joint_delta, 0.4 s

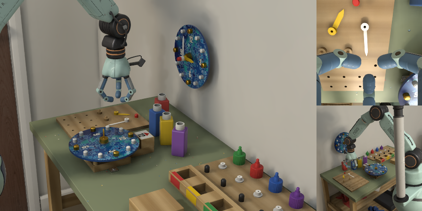R joints -14 31 101 -4 40 136, 476 120 99, 0 -1 -100, -50 -87 1, 26, tips 0 -21 133, 18 11 133, -18 10 133. Torso joints 278. Base. Camera -145 -1325 779, 43 81 -41, 88 -47 1

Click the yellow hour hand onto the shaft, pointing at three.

R436585396493521523500t500500500i500500500m500500500 B500500500
